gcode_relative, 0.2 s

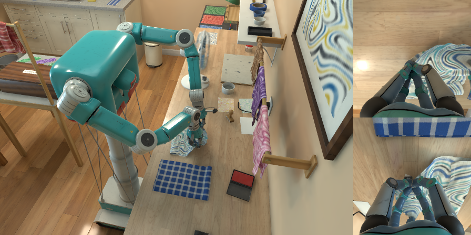R 487 -29 985, 17 1 -98, -70 70 -12, 4, tips 0 -9 121, 9 0 120, 0 9 120, -8 0 120. L 489 114 988, 17 0 -98, 71 -69 13, 0, tips 0 4 124, 6 0 128, 0 -6 128, -6 0 127. Base. Camera 582 -909 2011, -16 71 -69, 98 22 -1

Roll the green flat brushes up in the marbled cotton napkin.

T1 G91 G1 X-11.1 Y0.1 Z10.1 A-0.3 B-0.8 C0.0 S0.0
T2 G91 G1 X-12.2 Y-0.3 Z8.3 A0.2 B-0.9 C0.0 S0.0
